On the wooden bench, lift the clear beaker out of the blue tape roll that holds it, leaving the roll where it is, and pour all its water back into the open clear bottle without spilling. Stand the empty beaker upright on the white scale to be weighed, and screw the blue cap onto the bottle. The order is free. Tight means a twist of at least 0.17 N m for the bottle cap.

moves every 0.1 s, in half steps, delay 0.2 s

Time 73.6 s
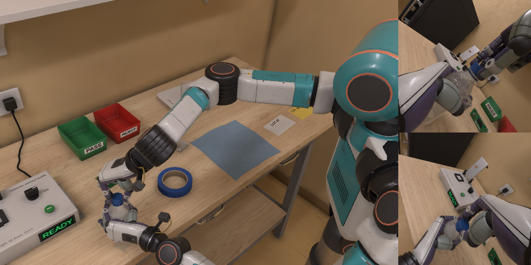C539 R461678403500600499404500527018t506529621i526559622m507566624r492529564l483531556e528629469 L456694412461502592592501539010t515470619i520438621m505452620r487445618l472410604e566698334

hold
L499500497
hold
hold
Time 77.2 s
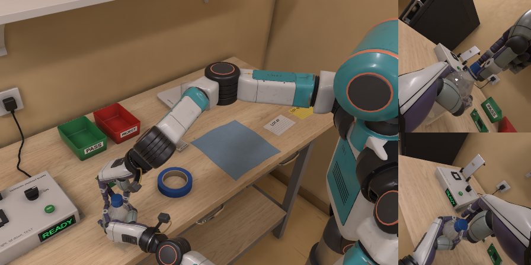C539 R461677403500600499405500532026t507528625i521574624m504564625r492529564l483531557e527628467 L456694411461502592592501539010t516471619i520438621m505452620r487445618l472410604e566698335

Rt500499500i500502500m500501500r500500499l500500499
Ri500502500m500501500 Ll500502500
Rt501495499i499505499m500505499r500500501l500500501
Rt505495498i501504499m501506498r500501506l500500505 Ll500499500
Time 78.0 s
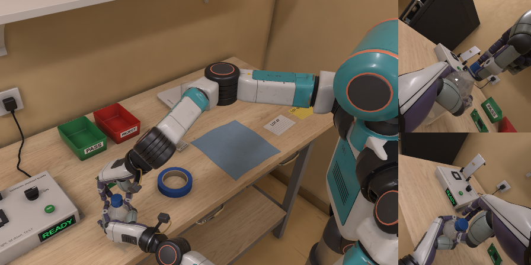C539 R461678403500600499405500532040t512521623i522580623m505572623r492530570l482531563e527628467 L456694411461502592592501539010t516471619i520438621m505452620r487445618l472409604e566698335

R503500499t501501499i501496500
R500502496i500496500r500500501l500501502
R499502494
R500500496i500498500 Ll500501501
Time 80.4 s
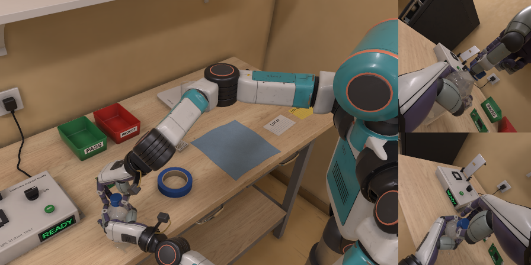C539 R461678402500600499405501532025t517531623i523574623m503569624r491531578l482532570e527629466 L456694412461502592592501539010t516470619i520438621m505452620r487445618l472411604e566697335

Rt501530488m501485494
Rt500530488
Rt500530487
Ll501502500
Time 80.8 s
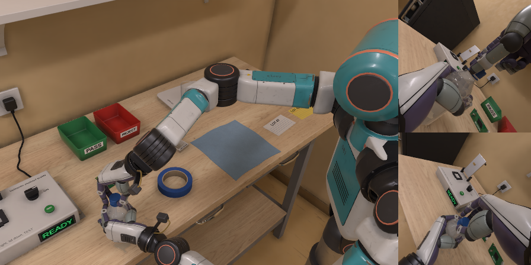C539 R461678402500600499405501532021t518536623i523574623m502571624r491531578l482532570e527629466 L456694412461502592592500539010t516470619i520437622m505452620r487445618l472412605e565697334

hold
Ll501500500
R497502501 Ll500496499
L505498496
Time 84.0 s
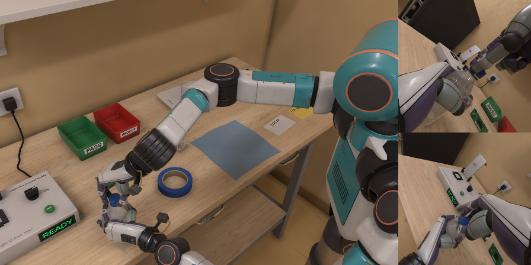C539 R462678401501600499405501531021t517537623i523574623m502573624r491531578l482532570e527629466 L456694411461502592592500539010t517470619i520437622m505452620r487445618l472409604e565697334

R497502505
Ll500501501
hold
hold
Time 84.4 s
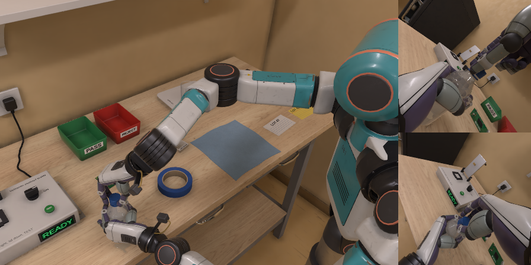C539 R462678401500600499405501532021t517538623i523574623m502573624r491531578l482532570e527629466 L456694412461502592592500539010t517470619i520437622m505452620r487445618l472410604e565697334

L504500500
L504500498
Ll500502501
R496502502
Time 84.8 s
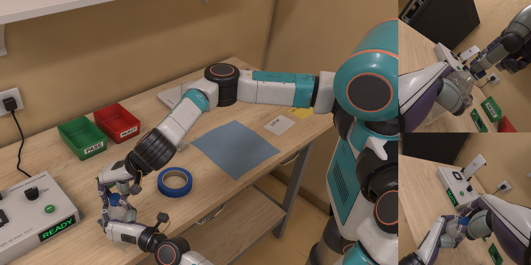C539 R462678402500600499405501532021t517538623i523574623m502573624r491531578l482532570e527629466 L456694412461502592592500539010t517470619i520437622m505452620r487445618l472411604e565697334

hold
hold
L504500500
R498502503502506501500
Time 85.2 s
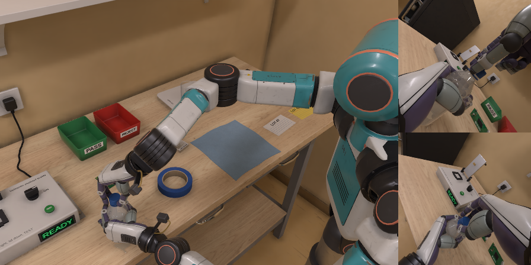C539 R461678401501600499405501531021t517538623i523574623m502573624r491531578l482532570e527629466 L456694412461502592592500539010t517470619i520437622m505452620r487445618l472412605e565697334

R497502501502520501500
R499502497500530500500
R502502497500532500500
R501502498502534501500
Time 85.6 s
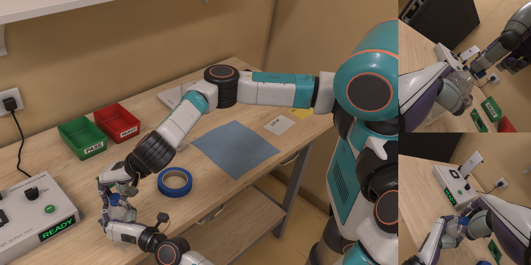C539 R462678401500600499408501540021t515538623i523574623m502574624r491531578l482532570e527629464 L456694412461502592592500539010t517470619i520437622m505452620r487445618l472412605e565697334

R500502500502536501500
R500502500500530500500
R500502500500516500500
hold
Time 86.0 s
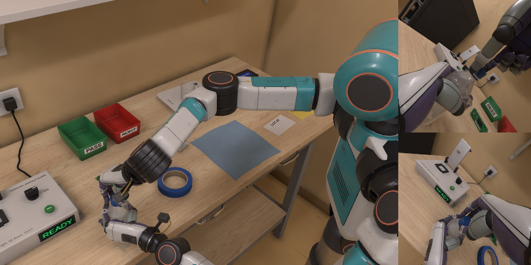C539 R462678400500600500421500561021t511539622i523574623m504577625r491531578l482532570e526630457 L456694412461502592592501539010t516470619i520437622m505452620r487445618l472412605e566697334

L501500498
hold
hold
hold
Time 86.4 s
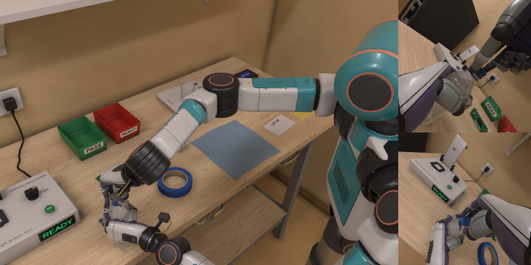C539 R462678401500600500423500564021t510539622i523574623m504577625r491531578l482532570e526630455 L456694412462502592592501538010t516470619i520437622m505452620r487445618l472412605e566697334

hold
hold
hold
R501502503 L501500498
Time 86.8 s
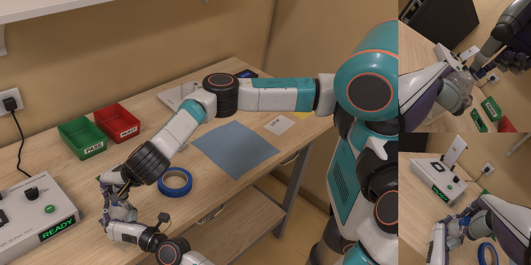C539 R462678401500600500423500564021t510539622i523574623m504577625r491531578l482532570e526630455 L456694412461502592592501539010t516470619i520437622m505452620r487445618l472412605e566697334

Re498494499
hold
R499500502
hold
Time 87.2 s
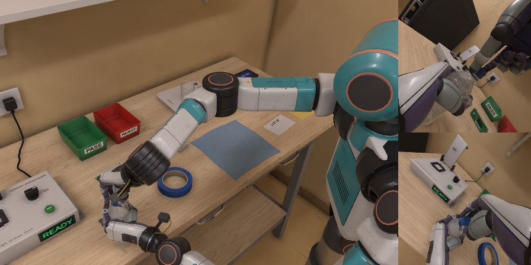C539 R462678401500600500423500564021t510539622i523574623m504577625r491531578l482532570e526629455 L456694412461502592592501539010t516470619i520437622m505452620r487445618l472412605e566697334

hold
hold
hold
Rt504514495m500488497
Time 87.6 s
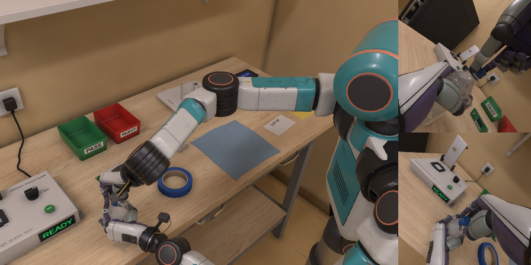C539 R462678401500600500423500564021t510539622i523574623m504577625r491531578l482532570e526629455 L456694412461502592592501539010t516470619i520437622m505452620r487445618l472412605e566697334

Rt499500500m500501500
Rt500499500i500501500
hold
R500502500500502500500t501501499i500502500m500501500
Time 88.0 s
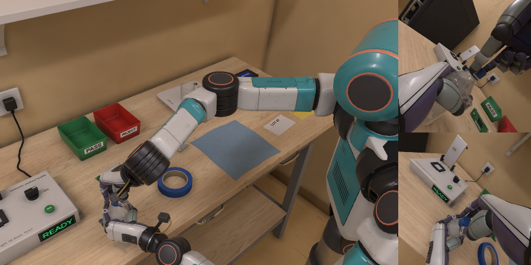C539 R462678401500600500423500564024t509537623i523574623m504578625r491531578l482532570e526629455 L456694412461502592592501539010t516470619i520437622m505452620r487445618l472412605e566697334

Rt501501499i500502500m500502500 L500498500
Rt501496499i500505500m500505499
Rt503488499i500508500m501505499
Rt505479499i500510500m502506499
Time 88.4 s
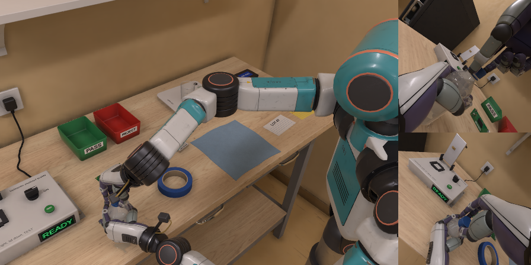C539 R462678401500600500424500565027t510536622i524576623m504579625r491531578l482532570e526629455 L456694412461502592592501539010t516470619i520437622m505452620r487445618l472412605e566697334

Rt504481500i500510500m502507499
Rt502485500i500511499m501508499
Rt500491500m501507499
R502492501t500495500m500503500
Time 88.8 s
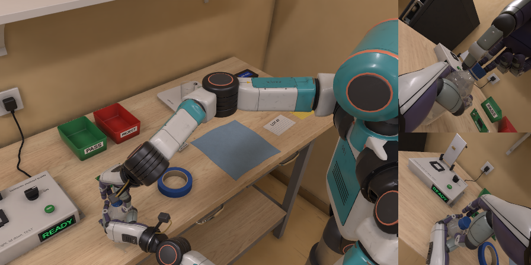C539 R462678401500600500424500565057t515516622i524589623m506588623r491531578l482532570e526629455 L456694412461502592592501539010t516470619i520437622m505452620r487445618l472412605e566698334

R502482501i500501500m501500500
R502466501500498500500i500499500m500498500
R504444505500496500500i500498501m500497500
R513432520500486500500i500497501m500497500
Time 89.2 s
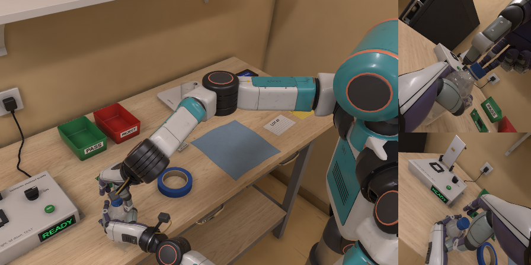C539 R462676401500600500424500565069t515509622i524594622m507592623r491531578l482532570e526628455 L456694412461502592592501539010t516470619i520437622m505452620r487445618l472412605e566698335

R524434544500474500500m500497500
R536440563498462499500i500497501m500497500e519470604
R541446573499454497500i500497500e531470616
R539456565501458498500i500497500
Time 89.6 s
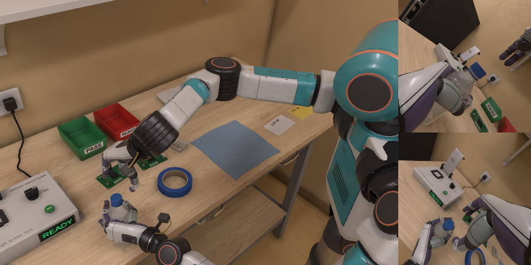C539 R465662407499600500415500553066t515509622i524591623m506588623r491531578l482532570e526622464 L456694412461502592592501539010t516470619i520437622m505452620r487445618l472412605e566698335

R528468546500470500500i500498500
R516482524500482500500i500498500
R506492509
R502498501
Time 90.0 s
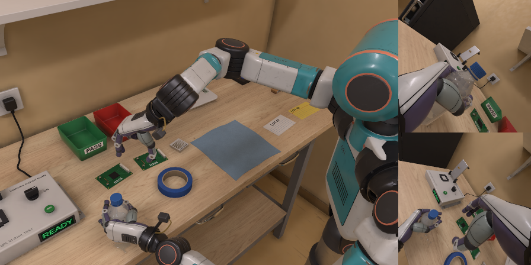C539 R472654420500600500404500528063t515509622i523587623m506587623r491531578l482532570e533618485 L456694412461502592592501539010t516470619i520437622m505452620r487445618l472412605e566698334

R499500502
R501500503
hold
hold
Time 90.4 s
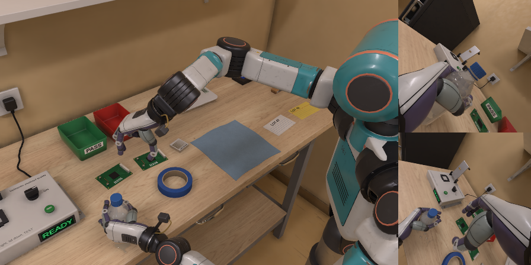C539 R473653420500600500404500527062t515509622i523586623m506587623r491531578l482532570e534618487 L456694412461502592592501539010t516470619i520437622m505452620r487445618l472412605e566698335

hold
L502500497
hold
hold
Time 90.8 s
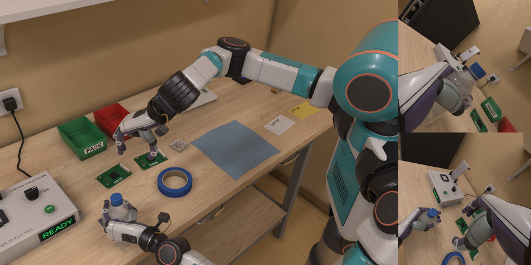C539 R473653421500600500404500527062t515509622i523586623m506587623r491531578l482532570e534618487 L456694412461502592592501539010t516470619i520437622m505452620r487445618l472412605e566698335

hold
L500498500
Lt502480494i500509498m500501500r500499500
Lt500497502i501494502m499483505r499488503l500497499
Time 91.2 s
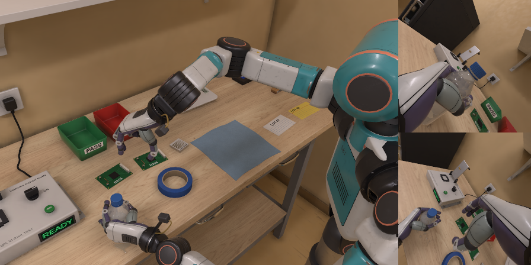C539 R473653420500600500404500527062t515509622i523586623m506587623r491531578l482532570e534618487 L456694412461502592592501539010t516470619i520437622m505452620r487445618l472412605e566698335

Lt499519504i501475501m499462505r498469503l501496499
Lt499533502i500471499m499453501r498465502l500492497
Lt500531500i500472496m500467498r500475500
Lt500522497i500485497m500483497r501489499l500494497
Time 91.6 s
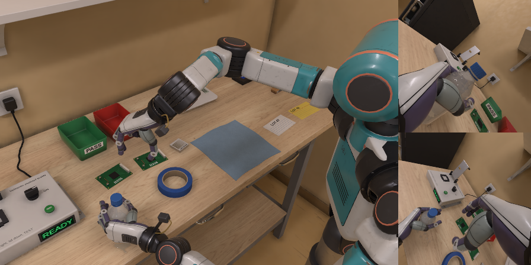C539 R473653420500600500404500527062t515509622i523586623m506587623r491531578l482532570e534618487 L456694412461502592592501539044t515481623i521420623m504425626r486424622l472409604e566698334

Lt502512497i500495499r502490498
Lt500503499
L501500498t500497501
L504498493t499495501
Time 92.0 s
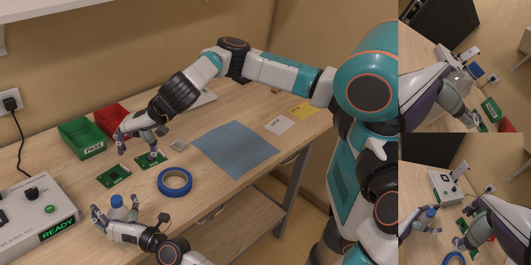C539 R473653420500600500404500527062t515509622i523586623m506587623r491531578l482532570e534618487 L456694412461502592592501539093t516510620i521400620m504400623r487403620l472402600e566698334

L510498480
L515496465
L520494449
L525492442
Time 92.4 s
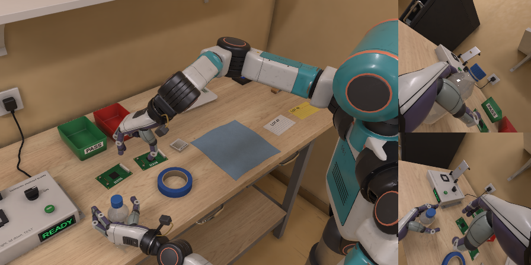C539 R473653420500600500404500527062t515509622i523586623m506587623r491531578l482532570e534618487 L458694409461502592592501539090t515506621i521401620m504400623r488400620l472402600e567698332

L527488442
R503498499 L528478444
L520468449
L516452456
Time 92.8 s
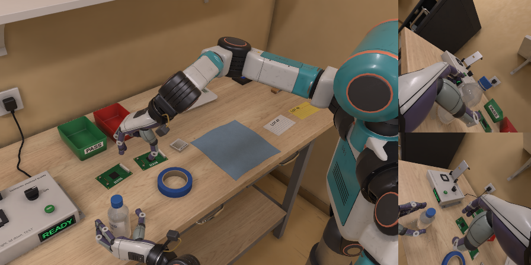C539 R473653421500600500404500527062t515509622i523586623m506587623r491531578l482532570e534618487 L463692396461502592592501539090t515505621i521401620m504400623r488400620l472402600e572696321

L513444464
L509454478e495470459
L505472489
L502486497
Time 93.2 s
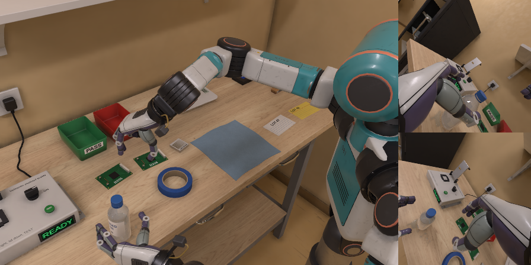C539 R473653420500600500404500527062t515509622i523586623m506587623r491531578l482532570e534618487 L466681387460502592592501540090t515505621i521401620m504400623r488400620l472402600e575691309

hold
hold
hold
hold
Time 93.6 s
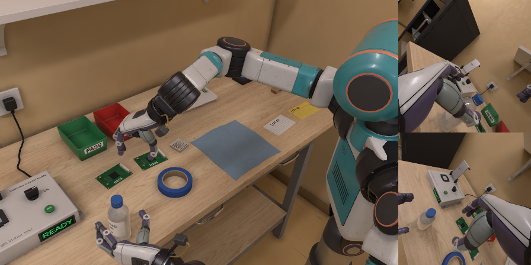C539 R473653420500600500404500527062t515509622i523586623m506587623r491531578l482532570e534618487 L467679386461502592592501539090t515505621i521401620m504400623r488400620l472402600e574688305

hold
hold
hold
hold
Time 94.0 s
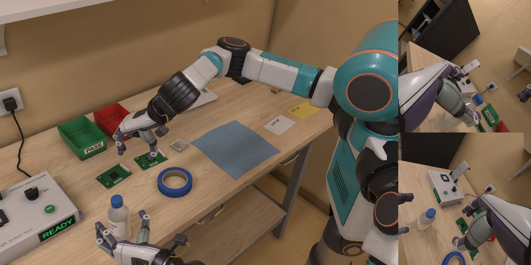C539 R473653420500600500404500527062t515509622i523586623m506587623r491531578l482532570e534618487 L467679386461502592592501539090t515505621i521401620m504400623r488400620l472402600e574688305

hold
hold
hold
hold
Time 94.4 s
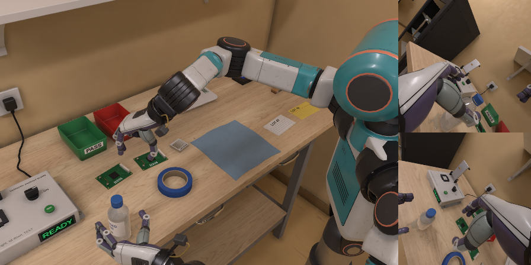C539 R473653420500600500404500527062t515509622i523586623m506587623r491531578l482532570e534618487 L467679386461502592592501539090t515505621i521401620m504400623r488400620l472402600e574688305

hold
hold
hold
hold
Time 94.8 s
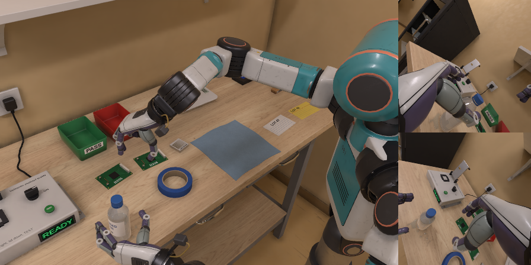C539 R473653420500600500404500527062t515509622i523586623m506587623r491531578l482532570e534618487 L467679386461502592592501539090t515505621i521401620m504400623r488400620l472402600e574688305

done
